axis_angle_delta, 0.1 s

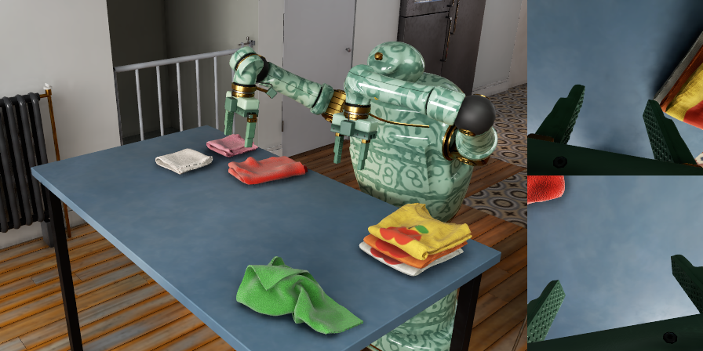R 598 -239 999, 13 -3 -99, 21 98 -1, 108. L 483 71 983, 14 1 -99, -13 99 0, 60. Base. Camera 1618 937 1553, -63 -66 -40, -73 69 0

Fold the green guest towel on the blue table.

right position: 0.0 0.0 0.0
left position: 0.0 -0.1 0.0
base: 1.4 2.8 -1.4
